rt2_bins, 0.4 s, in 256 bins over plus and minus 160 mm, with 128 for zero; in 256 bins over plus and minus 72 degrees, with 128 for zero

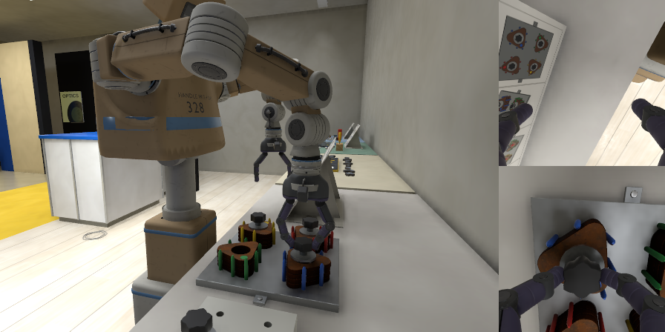R 433 -243 95, 0 0 -100, -100 1 0, 32, tips 0 -24 145, 0 24 146. L 277 184 136, 0 0 -100, -92 -40 0, 102, tips 0 60 146, 0 -59 147. Base. Camera 484 -810 352, -28 94 -17, 96 29 0

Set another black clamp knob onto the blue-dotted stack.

0 128 128 128 128 128 43 221 128 128 128 128 128 128 128 128 128 128 128 128 49 128 128 128 128 128 128 128 128 128
